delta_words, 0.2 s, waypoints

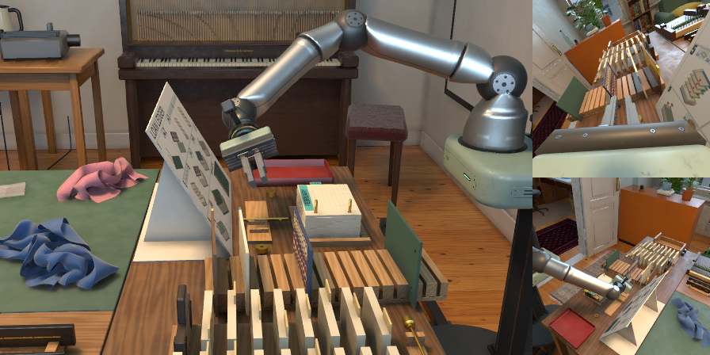R -15 431 1135, 20 34 -92, -94 35 -8, 13. Base. Camera 575, 0 35 94, 100 -1 0

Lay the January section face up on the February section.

R left 16 down 7 near 32 tipnear 1 tipleft 9 B500500500
